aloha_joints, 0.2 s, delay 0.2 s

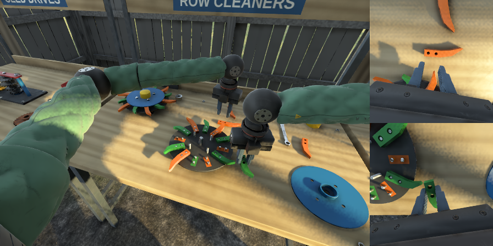R joints 103 36 -104 132 -87 79 -99, 536 -44 76, 0 0 -100, 22 -97 0, 19. L joints 85 32 -84 100 86 -94 54, 781 55 75, -1 0 -100, -23 -97 0, 32. Torso joints 594. Base. Camera 146 27 514, 74 25 -63, 31 -95 0
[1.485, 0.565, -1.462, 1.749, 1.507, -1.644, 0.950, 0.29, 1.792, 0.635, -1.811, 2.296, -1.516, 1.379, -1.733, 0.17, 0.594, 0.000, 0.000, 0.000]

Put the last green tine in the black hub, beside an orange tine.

[1.490, 0.459, -1.457, 1.492, 1.482, -1.641, 1.042, 0.29, 1.775, 0.438, -1.770, 2.228, -1.500, 1.371, -1.470, 0.00, 0.594, 0.000, 0.000, 0.000]
